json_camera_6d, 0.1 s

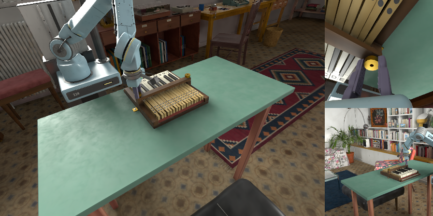R -104 -54 696, 7 77 64, -21 64 -74, 24. Base. Camera 479, -8 -77 -63
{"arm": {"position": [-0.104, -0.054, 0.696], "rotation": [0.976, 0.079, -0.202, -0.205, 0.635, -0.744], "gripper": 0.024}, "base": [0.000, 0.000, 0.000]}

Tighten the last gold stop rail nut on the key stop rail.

{"arm": {"position": [-0.110, -0.054, 0.699], "rotation": [0.765, 0.366, -0.529, -0.640, 0.518, -0.567], "gripper": 0.020}, "base": [0.000, 0.000, 0.000]}
